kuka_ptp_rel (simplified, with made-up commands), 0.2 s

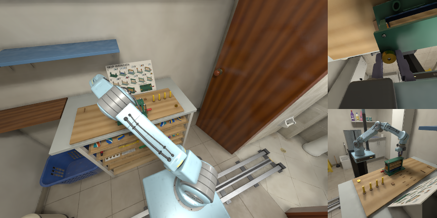R joints -40 53 -27 62 -1 83 -7, 636 304 1013, 0 -1 -100, -3 -100 1, 27. Torso joints 555. Base. Camera 16 157 1544, 65 -25 -72, -35 -94 0

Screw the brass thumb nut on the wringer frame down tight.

PTP_REL {A1 -1.68, A2 1.92, A3 -5.83, A4 -1.64, A5 4.31, A6 2.84, A7 21.53}
GRIP(17.2)
